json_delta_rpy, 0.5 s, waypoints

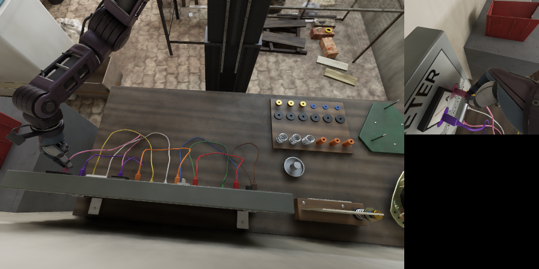R 574 -474 213, 57 42 -71, 0 -86 -50, 0, tips 10 32 105, 14 44 106, 5 37 55, -9 35 49, -18 35 44. Base. Camera 651 -64 739, -36 -6 -93, -9 100 -3

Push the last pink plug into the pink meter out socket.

{"arm": {"position": {"x": -4.0, "y": -0.3, "z": 0.0}, "rotation": {"roll": 0.1, "pitch": -0.4, "yaw": 0.2}, "thumb": {"thumb_x": 3.0, "thumb_y": 9.5, "thumb_z": -2.7}, "index": {"index_x": 1.6, "index_y": -10.3, "index_z": -3.4}, "middle": {"middle_x": 0.0, "middle_y": 0.1, "middle_z": 0.0}, "ring": {"ring_x": -0.1, "ring_y": 0.1, "ring_z": -0.1}, "little": {"little_x": 0.3, "little_y": 0.0, "little_z": -0.2}}}
